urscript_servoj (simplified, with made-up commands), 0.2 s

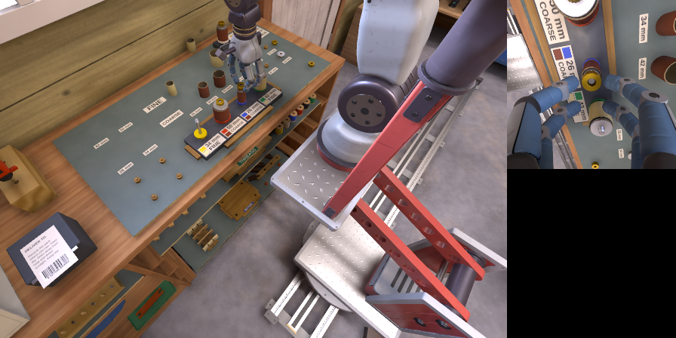R joints -4 13 137 0 30 13, 641 23 935, 0 0 -100, 99 -16 0, 29, tips 18 -22 147, 18 22 147, -18 22 147, -18 -22 147. Torso joints 408. Base. Camera 228 465 1444, 32 -38 -87, -75 -66 1
servoj([-0.0626, 0.2298, 2.3858, 0.0022, 0.5258, 0.2239])
rq_move(197)
set_thumb([0.018, -0.022, 0.147])
set_index([0.018, 0.022, 0.147])
set_middle([-0.018, 0.022, 0.147])
set_ring([-0.018, -0.022, 0.147])
set_torso([0.408])
set_base([0.000, 0.000, 0.0000])

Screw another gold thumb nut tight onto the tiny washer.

servoj([-0.0626, 0.2444, 2.3621, 0.0015, 0.5355, -0.2683])
set_index([0.018, 0.023, 0.147])
set_ring([-0.018, -0.021, 0.146])
set_base([0.000, 0.000, -0.0005])
